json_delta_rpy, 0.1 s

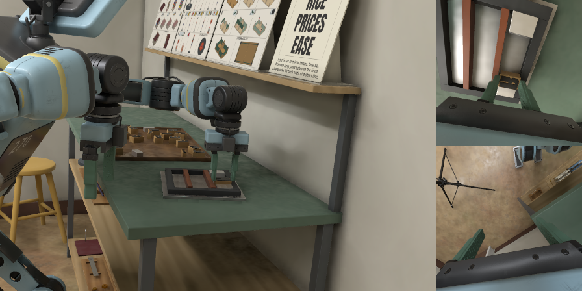R 380 -305 118, 0 0 -100, 0 100 0, 110. L 608 79 44, 0 0 -100, 98 19 0, 41. Base. Camera 625 -1198 410, -3 98 -22, 100 5 8

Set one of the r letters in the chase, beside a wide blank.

{"left": {"position": {"x": 0.2, "y": 0.9, "z": -2.1}, "grip": 0.28}}
